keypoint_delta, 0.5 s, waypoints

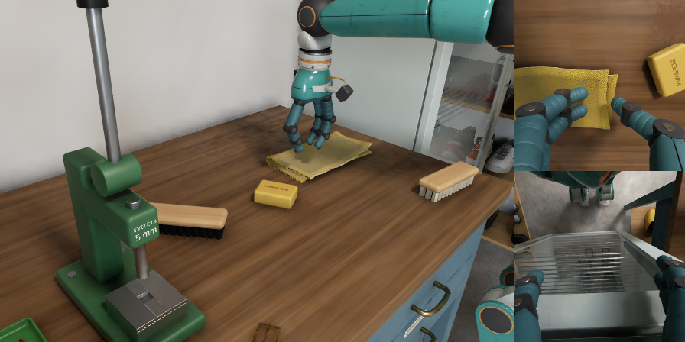R 570 130 1076, 0 100 0, -71 0 -70, 126, tips 0 -75 146, 12 74 147, -12 74 147. L 106 338 771, 0 100 1, -75 0 -66, 27, tips 0 22 146, 12 -21 146, -12 -21 147. Camera 1293, 1 46 89, 100 -3 0

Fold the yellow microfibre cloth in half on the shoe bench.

R500500500 L497503497499500498505498506t500504500i500496500m500496500
